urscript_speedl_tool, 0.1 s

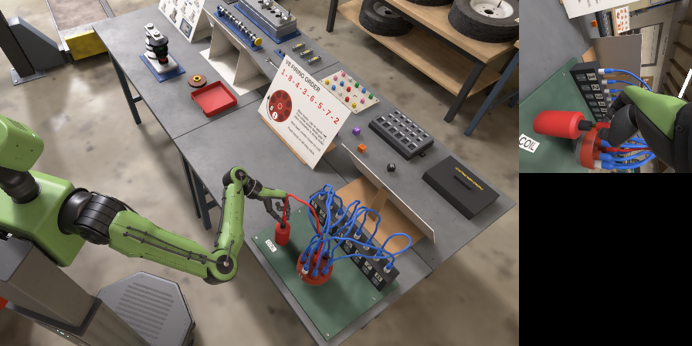R 85 1127 621, 36 69 -63, 89 -6 44, 2, tips 15 35 123, 16 60 125, 7 45 62, -10 42 56. Base. Camera 2113, 0 81 58, 100 0 0

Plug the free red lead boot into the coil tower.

speedl(in_tool([0.005, -0.007, 0.002, -0.02, 0.00, -0.02]), a=5)
rq_move(255)
set_thumb([0.000, 0.000, 0.000])
set_index([0.000, 0.000, 0.000])
set_middle([0.000, 0.000, 0.000])
set_ring([0.000, 0.000, 0.000])
set_base([0.000, 0.000, 0.00])
